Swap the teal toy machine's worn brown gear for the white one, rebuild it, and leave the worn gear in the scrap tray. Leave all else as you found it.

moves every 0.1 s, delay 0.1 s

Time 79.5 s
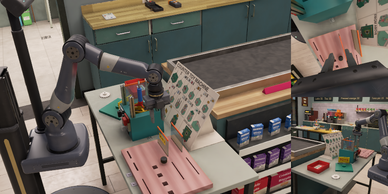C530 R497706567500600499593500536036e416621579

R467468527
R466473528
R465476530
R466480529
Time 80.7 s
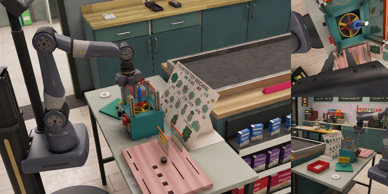C530 R469698592500600499593501536036e390614584

R500504499
hold
hold
R500500500500500500464
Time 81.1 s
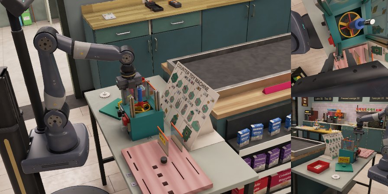C530 R469700592500600499593500536036e390614584

hold
hold
hold
hold
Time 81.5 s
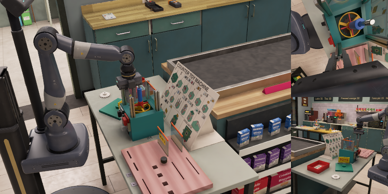C530 R470700592500600499593501536019e390614584

hold
R499498499
R499493499
R500485500
R500474500
R500467499
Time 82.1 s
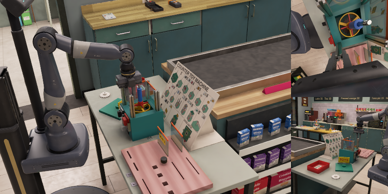C530 R469695592500600499593501536019e388614584

R502472494
R505481487
R511493475
R516502463
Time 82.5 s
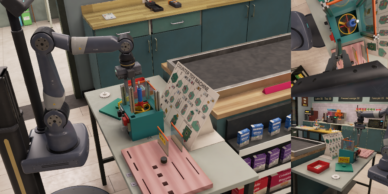C530 R471685588500600500593500536019e389614584

R520510454
R521515452
R521518451
R520520452
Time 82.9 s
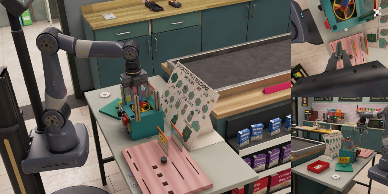C530 R479690569499600500593501536019e399616580

R520521453
R520523454
R519525455
R519527457
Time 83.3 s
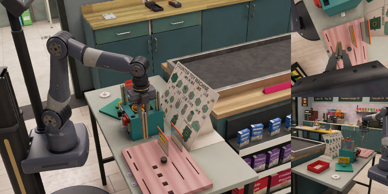C530 R487699548499600500593501536019e411620573

R517529461
R514528467
R509522479
R504515491
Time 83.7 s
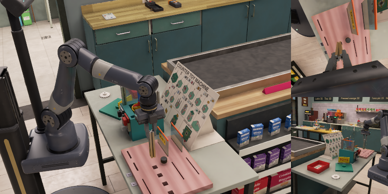C530 R493711532499600500593501536019e421625565

R501508497
hold
R499499500
hold
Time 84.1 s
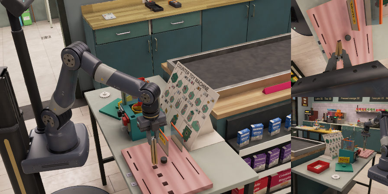C530 R493715531499600500593501536019e422626564

hold
hold
R499499501
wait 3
R499509500
R499518501
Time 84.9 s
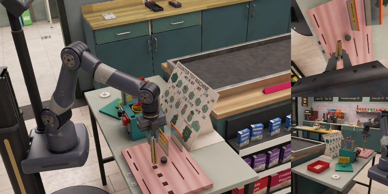C530 R493715531499600500593501536019e423626564

R500517501
R500510500
hold
R499501500
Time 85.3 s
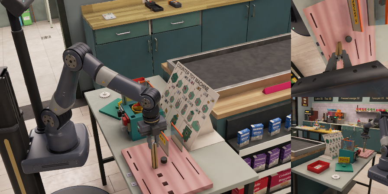C530 R493721531499600500593501536019e424627563

hold
hold
R499502500
R499506500
R500507500500499500500
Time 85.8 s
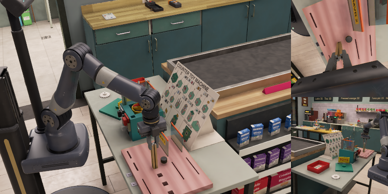C530 R493722531499600500593501536019e425627563

R500506500
hold
hold
R499501500
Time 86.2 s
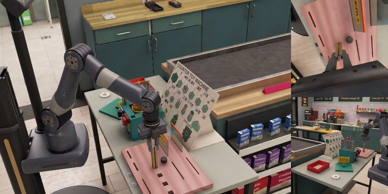C530 R493724531499600500593501537019e425628563

hold
R499502500
hold
hold
R499501500
R499500500500500500517
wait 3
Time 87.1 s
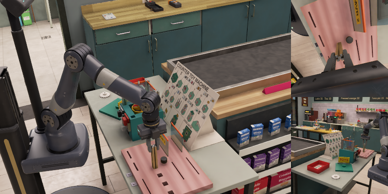C530 R493724531499600500593501537034e425628563

R500499500
R500494500
R499488500
R499477500
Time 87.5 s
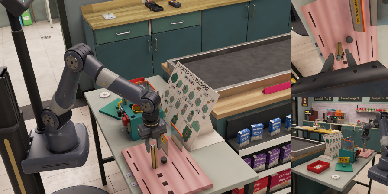C530 R493723531499600500593501537036e424627563

R499469502
R497467511
R495468521
R492469532
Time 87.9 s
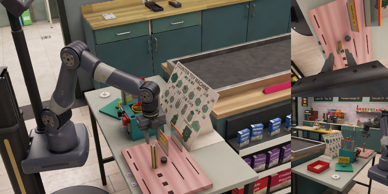C530 R493710534500600500593501537036e419623567

R491471540
R489473545
R489476545
R489478546
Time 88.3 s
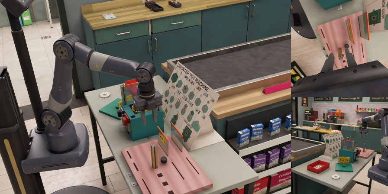C530 R490698552500600499593501537036e410619576

R489479547501501500500
R489481548501504500500
R489483548500508501500
R489484548500511501500
